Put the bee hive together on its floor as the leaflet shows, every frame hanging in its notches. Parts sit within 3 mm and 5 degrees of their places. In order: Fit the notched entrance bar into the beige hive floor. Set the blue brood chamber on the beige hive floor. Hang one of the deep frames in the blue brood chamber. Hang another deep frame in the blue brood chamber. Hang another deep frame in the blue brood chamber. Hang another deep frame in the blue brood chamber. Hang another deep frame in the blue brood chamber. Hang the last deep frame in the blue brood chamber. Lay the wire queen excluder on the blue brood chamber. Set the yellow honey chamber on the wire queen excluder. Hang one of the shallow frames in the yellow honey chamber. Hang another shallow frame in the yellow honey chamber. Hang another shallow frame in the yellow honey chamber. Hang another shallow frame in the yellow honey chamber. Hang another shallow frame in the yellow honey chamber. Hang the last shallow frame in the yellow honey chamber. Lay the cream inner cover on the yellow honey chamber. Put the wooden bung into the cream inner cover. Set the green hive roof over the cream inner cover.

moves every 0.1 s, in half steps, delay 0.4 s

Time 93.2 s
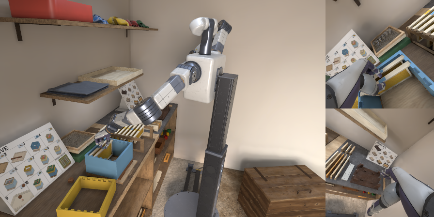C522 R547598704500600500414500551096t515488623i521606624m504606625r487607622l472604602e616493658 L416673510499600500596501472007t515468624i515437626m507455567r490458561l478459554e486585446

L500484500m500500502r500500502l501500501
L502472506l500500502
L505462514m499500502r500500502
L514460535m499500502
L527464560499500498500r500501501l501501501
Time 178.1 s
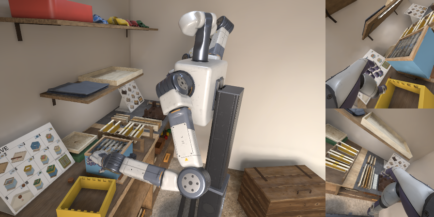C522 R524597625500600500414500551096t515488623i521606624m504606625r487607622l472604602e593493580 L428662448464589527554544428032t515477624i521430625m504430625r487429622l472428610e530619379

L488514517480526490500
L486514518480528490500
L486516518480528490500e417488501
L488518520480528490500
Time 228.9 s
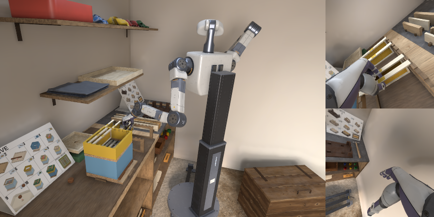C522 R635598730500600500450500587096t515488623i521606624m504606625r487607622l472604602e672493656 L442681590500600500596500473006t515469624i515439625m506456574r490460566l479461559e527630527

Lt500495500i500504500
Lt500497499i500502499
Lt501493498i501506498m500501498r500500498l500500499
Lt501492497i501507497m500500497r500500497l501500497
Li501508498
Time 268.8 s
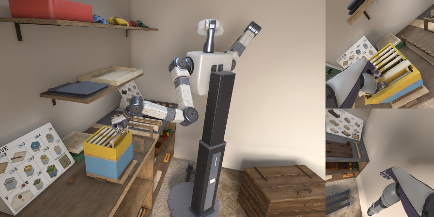C522 R634598730500600500450500587096t515488623i521606624m504606625r487607622l472604602e672493656 L444645502499600501596502472002t515465625i515441627m506455564r490458557l478459552e541619514

hold
hold
L500500497497500500500
L502502499496498501500
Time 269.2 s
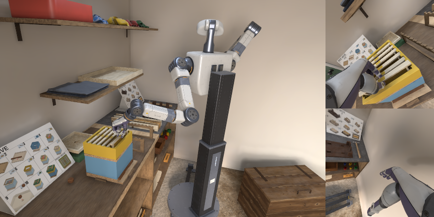C522 R634598730500600500450500587096t515488623i521606624m504606625r487607622l472604602e672493656 L444648502497600497596502472002t515465625i515441627m506455564r490458557l478459552e543621516

L501504502494498502500
L501504502494500502500
hold
hold
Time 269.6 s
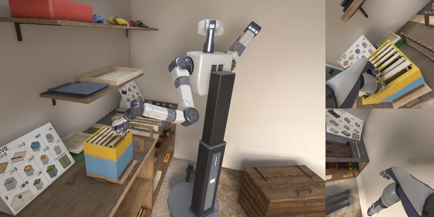C522 R634598730500600500450500587096t515488623i521606624m504606625r487607622l472604602e672493656 L444648502497600496596502472002t515465625i515441627m506455564r490458557l478459552e543621516

hold
Lt501496499i501505499
Lt499500500i500501500
Lt500502500i500498500
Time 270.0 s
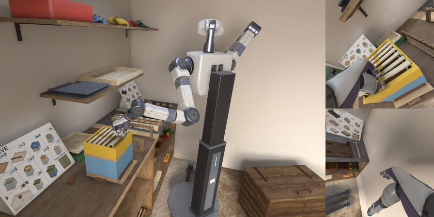C522 R634598730500600500450500587096t515488623i521606624m504606625r487607622l472604602e672493656 L444649502496600492596502473002t515465625i515441627m506455564r490458557l478459552e544621517

Lt500504500i499496500
Lt500504499i499495499
Lt500503500
Lt500501500i500498499m500501505r500500503l500500502
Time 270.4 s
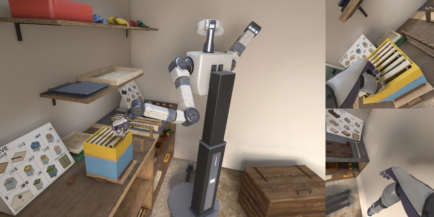C522 R634598730500600500450500587096t515488623i521606624m504606625r487607622l472604602e672493656 L444649502496600492596502472003t515466625i516440627m506455564r490458557l478459552e544621517

Lt500499500i500501499m500500504r500500504l500502505
Lm500501507r500502506
Li500502500m500500505r500501503l500500503
Lm500501505r500500502l501500502
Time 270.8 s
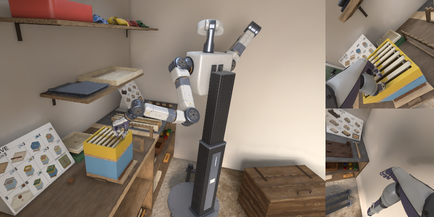C522 R634598730500600500450500587096t515488623i521606624m504606625r487607622l472604602e672493656 L444649502496600492596502473009t515470624i515436626m506455564r490458557l478459552e544621517

Lm500500502r500500502
Lm500500502
L500496500l500500501
L500490500r500501501l500500501
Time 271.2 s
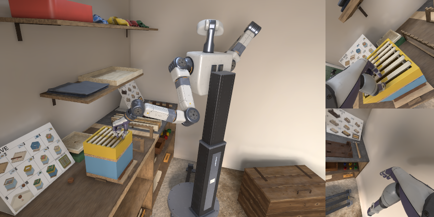C522 R634598730500600500450500587096t515488623i521606624m504606625r487607622l472604602e672493656 L444649502496600492596502472008t515469624i515437625m507456571r490459563l478460557e544621517

L500478500
L500468500r500501501e494496492
L500464500r500500501
L498472501
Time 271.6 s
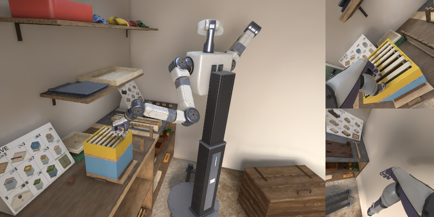C522 R634598730500600500450500587096t515488623i521606624m504606625r487607622l472604602e672493656 L444648502496600492596502473007t515469624i515437626m507457574r490459565l479460559e544621517

L500484500
L500494500
hold
hold
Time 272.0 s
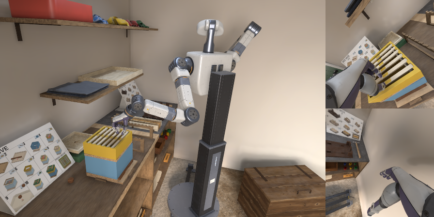C522 R634598730500600500450500587096t515488623i521606624m504606625r487607622l472604602e672493656 L444642502496600492596502472007t515469624i515437626m507456574r490460566l478460559e543620515

hold
B501498495
B505494482
B511490464
B515486449
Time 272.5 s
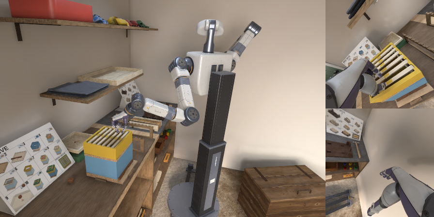C522 R634598730500600500450500587096t515488623i521606624m504606625r487607622l472604602e672493656 L444641502496600492596502472007t515469624i515437626m507456574r490460566l478460559e543619514

B518483441
B520484440
B518486446
B513490460
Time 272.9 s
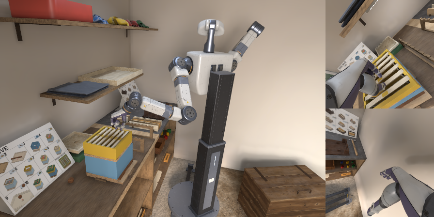C522 R646597729500600501457500590096t515488623i521606624m504606625r487607622l472604602e677493654 L439641516496600493594502465007t515469624i515437626m507456574r490460566l478460559e540619520

L498502491500500500500 B508495477
hold
hold
hold
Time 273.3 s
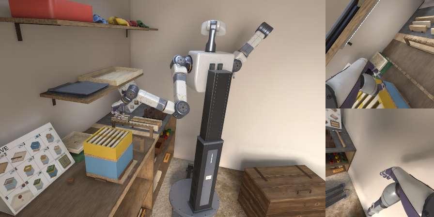C522 R673598728500600500473500596096t515488623i521606624m504606625r487607622l472604602e690493647 L433640553494600493587501450007t515469624i515437626m507456574r490460566l478460559e532619538

hold
hold
hold
hold
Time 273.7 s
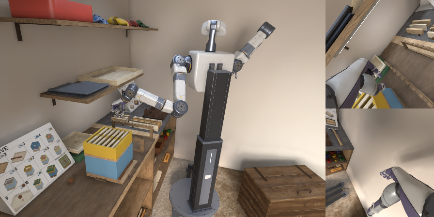C522 R676598726500600500475500597096t515488623i521606624m504606625r487607622l472604602e693493645 L432640557494600493585501448007t515469624i515437626m507456574r490460566l478460559e531619543

hold
hold
R500504500 L500504500
R501514502e500514500 L500514500e500514500
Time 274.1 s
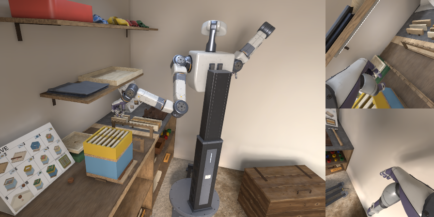C522 R677598727500600500475500597096t515488623i521606624m504606625r487607622l472604602e693493645 L432640557494600493585502448007t515469624i515437626m507456574r490460566l478460559e531619543

R501530502e499530498 L501528502e499530498
R500542500e499542498 L501542502e500542500
R499550498e501546504 L500550500e502544503
R499550498e502544506 L499550498e502544503
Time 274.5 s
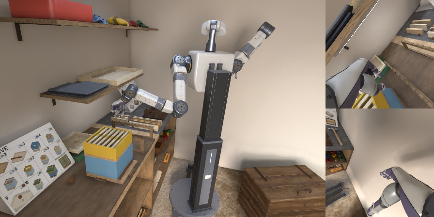C522 R676598726500600500475500597096t515488623i521606624m504606625r487607622l472604602e693493645 L432641557494600493585501448007t515469624i515437626m507456574r490460566l478460559e531619543

R500544500e500542503 L500544500e500542500
R501542502e500542500 L500542500e500542500
R500544500e501542502 L500544500e500542500
R500540500e500540500 L500540500e500540500
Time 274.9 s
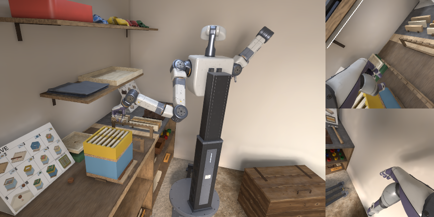C522 R676608726500600500475500597096t515488623i521606624m504606625r487607622l472604602e693501646 L432651557494600493585501448007t515469624i515437626m507456574r490460566l478460559e531627543

R500540500e500540500 L500540500e500540500
R500538500e499540498 L500538500e499540498
R500536500e498538497 L500536500e499540498
R500528500e497536490 L500528500e496538495
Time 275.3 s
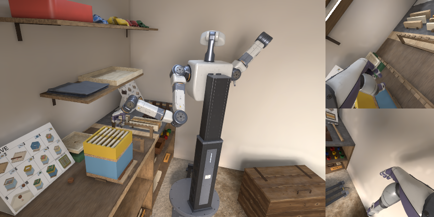C522 R676617726500600500475500597096t515488623i521606624m504606625r487607622l472604602e693510646 L432660557494600493585501448007t515469624i515437626m507456574r490460566l478460559e531636543

R500514500 Le498522497
hold
hold
L500504500
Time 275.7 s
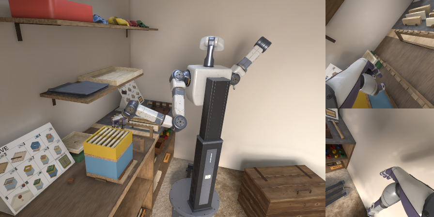C522 R676625726500600500475500597096t515488623i521606624m504606625r487607622l472604602e693519646 L432668557494600493585501448007t515469624i515437626m507456574r490460566l478460559e531645543

hold
hold
Lt500503501i500496501m499500503
Lt500514502i499483502m499498517r500502508l500500502
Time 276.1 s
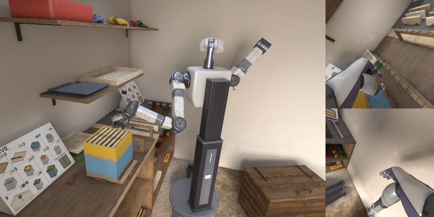C522 R676626726500600500475500597096t515488623i521606624m504606625r487607622l472604602e693522645 L432669557494600493585502448007t515469624i515437626m507456574r490460566l478460559e531648543

Lt500529502i502469501m497479540r499493535l502503519
Lt500536499i505465499m498456547r496468553l498483544
Lt500531497i505473497m497446534r498440546l493448544
Li504485497m500456513r499444523l490437525
Lm501475501l493452501
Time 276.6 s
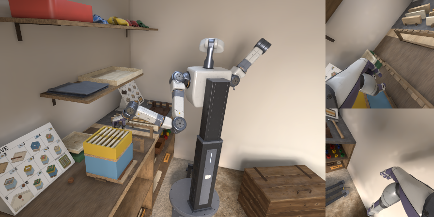C522 R676626726500600500475500597096t515488623i521606624m504606625r487607622l472604602e693522645 L432669557494600493585501448013t515473625i515432627m506457579r490460568l478460560e531648543

Lr500484498l500480494
Lt500497501i501503501m500502499r500499498l502503501
L496500501500498500500t500489501i500515501m500511499r500508499l502520505
L490500503500494503500i500515501l501505502
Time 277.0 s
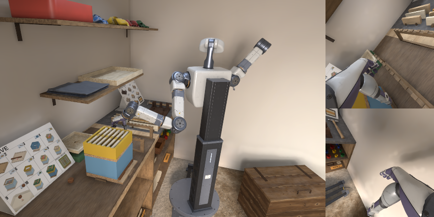C522 R676626726500600500475500597096t515488623i521606624m504606625r487607622l472604602e693522645 L432669557494600493585501448094t515510624i520396625m503405627r487410624l473418609e531648543

L479498509499486506500t500487500i500512500m500512500r500512500l500506502
L469498512499478506500t500489500i500510500m500512501r500511500l500512500
L458498515501472507500t500487500i500512500m500512500r500511500l500516501
L452498517499468508500t500487500i500511500m500512500r500512500l500512500
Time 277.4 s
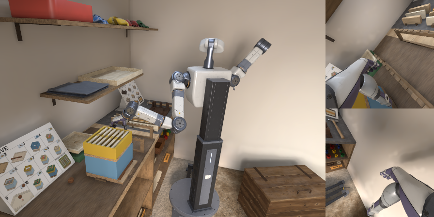C522 R676626726500600500475500597096t515488623i521606624m504606625r487607622l472604602e693522645 L432669557494600493586502448094t515509624i521399626m504400625r488401622l472407607e531648543

L449498519499466511500t500489500i500511500m500512500r500512500l500505500
L449498519499466511500t500490500i500512500m500512500r500512500l500505500
L451498518499464511500t500490500i500512500m500512500r500511500l500505500
L451498518497464510500t500490500i500506500m500506500r500505500l500504500
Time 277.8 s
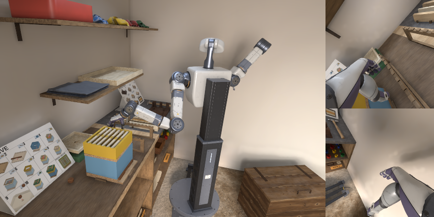C522 R676626726500600500475500597096t515488623i521606624m504606625r487607622l472604602e693522645 L425669559491599492592505462062t515493624i521416626m504415626r488415622l472422609e527651546

L451498518497466510500t500498500i500501500r500504500
L449498519499466511500t500497499i500504499m500502499
L449500519499466511500t500499500i500502500m500502500
L452502517499466511500t500497500m500501500
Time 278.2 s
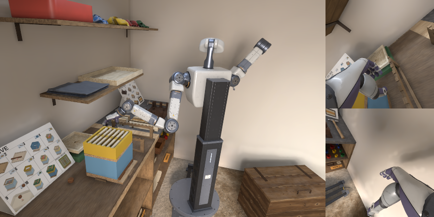C522 R676626726500600500475500597096t515488623i521606624m504606625r487607622l472604602e693522645 L414668563486598488598512487035t515480624i521431626m504429625r488430622l472429609e519656555

L452502517499466511500t500494499i500502499m500501500
L454504518499466511500t500499500i501500500
L455506517499466511500t500499500i500499500
L457508516499464511500
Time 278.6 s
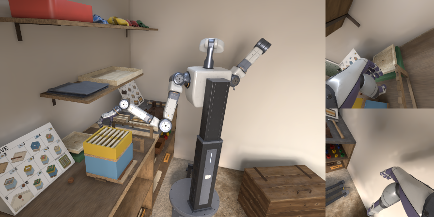C522 R676626726500600500475500597096t515488623i521606624m504606625r487607622l472604602e693522645 L404668566483597484598519510027t515475624i521434625m504433625r488433622l472431609e509661566

L455508517499464511500i500499500
L455508517499466511500
L455508517497466510500
L454506516499466508500
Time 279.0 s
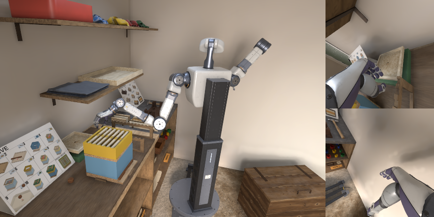C522 R676626726500600500475500597096t515488623i521606624m504606625r487607622l472604602e693522645 L393669570480595478589527537022t515472624i521435625m504434625r488433622l472431609e500662579

L452510517499466508500
L452514517501466507500
L452522517502464509500
L452530517502464509500
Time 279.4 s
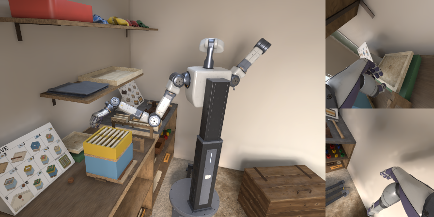C522 R676626726500600500475500597096t515488623i521606624m504606625r487607622l472604602e693522645 L383670573479594472574534558023t515472624i521434625m504434625r488434622l472431609e490660592

L460540514501470507500
L470544511501476504500
L482540506501484502500
L490526503501490502500
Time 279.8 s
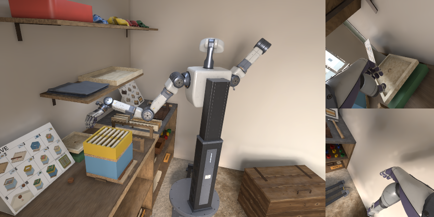C522 R676626726500600500475500597096t515488623i521606624m504606625r487607622l472604602e693522645 L373673576481593467554538575023t515472624i521434625m504434625r488434622l472431609e478652602

L496514501
hold
L500500500500500500500
hold
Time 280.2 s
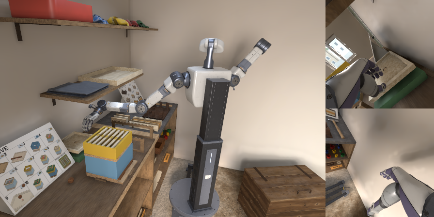C522 R676626726500600500475500597096t515488623i521606624m504606625r487607622l472604602e693522645 L366682578484592464538539584023t515472624i521434625m504434625r488434622l472431609e466642607

hold
L500508500
L502518499
L502526499
L500530500
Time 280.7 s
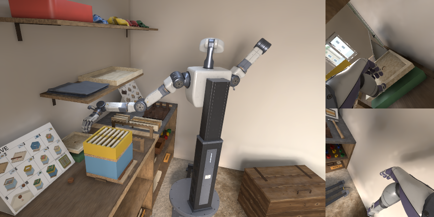C522 R676626726500600500475500597096t515488623i521606624m504606625r487607622l472604602e693522645 L365684578485592464536539585023t515472624i521434625m504434625r488434622l472431609e465640607

L500526500
L501520502
L500512500
hold
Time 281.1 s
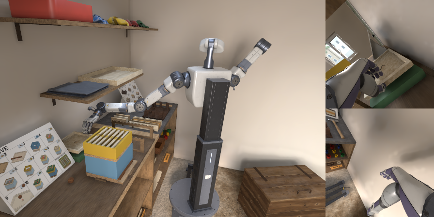C522 R676626726500600500475500597096t515488623i521606624m504606625r487607622l472604602e693522645 L366687578485592464536539585023t515472624i521434625m504434625r488434622l472431609e464639607

L500500500
L501500502500498500500t500497500i500503500m500503500r500504500l500504500
L500500500t500496500i500504500m500505500r500505500l500505500
Li500504500r500506500l500505500
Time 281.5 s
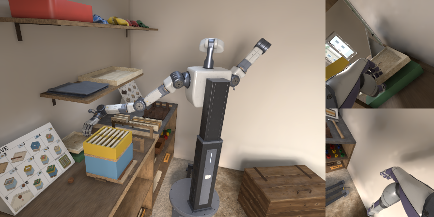C522 R676626726500600500475500597096t515488623i521606624m504606625r487607622l472604602e693522645 L366692578485592464536539585023t515472624i521434625m504434625r488434622l472431609e463638607

Lt500496500i500505500m500505500r500506500l500505500
Lt500497500i500505500m500505500r500506500l500505500
Lt500497500i500505500m500505500r500506500l501505500
Lt500501500i500499500m500505500r500506500l501505500
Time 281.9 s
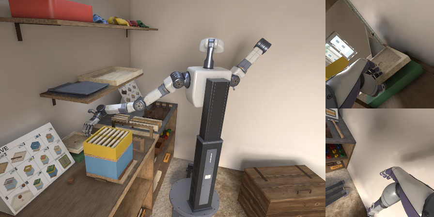C522 R676626726500600500475500597096t515488623i521606624m504606625r487607622l472604602e693522645 L366692578485592464535539585018t515470624i521436625m504436625r488436622l472434609e463637607

Lt500497499i500503499m500501499r500501499l500505500
L501502502t501484495i499509497m500503498r500503499
Lt503472489i499515495m500505497r500504498l500502500
Lt503470487i499516494m500507497
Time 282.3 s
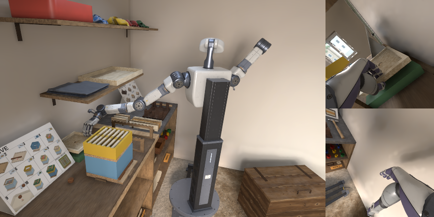C522 R676626726500600500475500597096t515488623i521606624m504606625r487607622l472604602e693522645 L365691578485592464535539585011t515467624i521440626m504442625r488443622l472440609e463637607

Lt503471487i499517493m501508496r501505498l500501500
Lm501509496r501506498
Ll500501500
Li499518493
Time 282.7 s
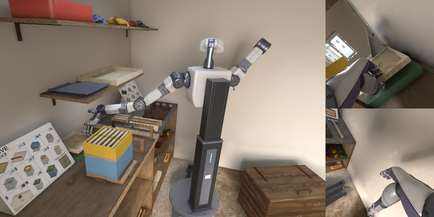C522 R676626726500600500475500597096t515488623i521606624m504606625r487607622l472604602e693522645 L366691578485592464535539585008t515465624i521442626m504443625r487444622l472445609e463637607

hold
L500496500
L500488500
L497476500
L500466500
L500466500498500501500
L500476500
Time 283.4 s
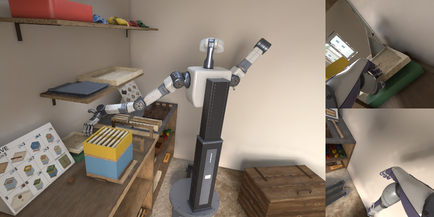C522 R676626726500600500475500597096t515488623i521606624m504606625r487607622l472604602e693522645 L366691578485592464535539585007t516465624i522442626m504443625r487445622l472446609e463638607

L500486500
hold
hold
Lt501472488i498519492m500508497r501506497
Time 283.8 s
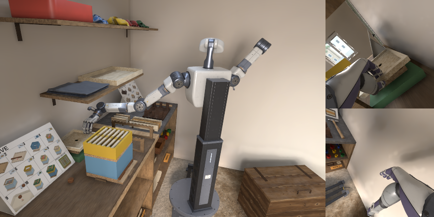C522 R676626726500600500475500597096t515488623i521606624m504606625r487607622l472604602e693522645 L365686578485592464535539585007t517464624i522441626m504443625r487445622l472446609e464639607

hold
hold
hold
L500498500
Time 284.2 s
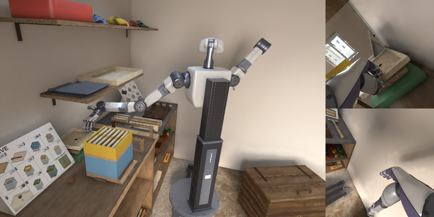C522 R676626726500600500475500597096t515488623i521606624m504606625r487607622l472604602e693522645 L365684578485592464535539585007t517465624i522441626m504443625r487445622l472446609e465640607

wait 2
L502488503497502502500
L502474506496504501500
L506454511493508501500
L512436516490512503500
